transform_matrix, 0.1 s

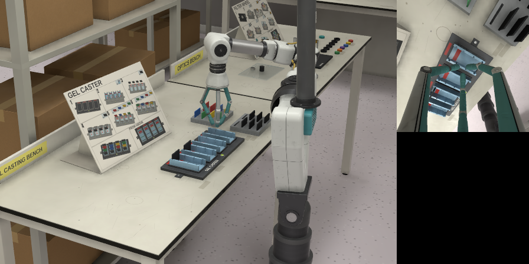R 352 -390 984, -1 0 -100, -98 19 1, 19, tips 0 -16 199, 13 8 199, -13 8 199. Base. Camera -172 1802 1953, 24 -88 -41, -96 -27 1
matrix: -0.195 -0.981 -0.009 0.352 -0.981 0.195 -0.001 -0.390 0.003 0.008 -1.000 0.984; gripper: 0.019; thumb: 0.000 -0.016 0.199; index: 0.013 0.008 0.199; middle: -0.013 0.008 0.199
base: 0.000 0.000 0.000

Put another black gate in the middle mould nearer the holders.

matrix: -0.195 -0.981 -0.010 0.323 -0.981 0.195 -0.006 -0.449 0.008 0.008 -1.000 0.985; gripper: 0.018; thumb: 0.000 -0.015 0.199
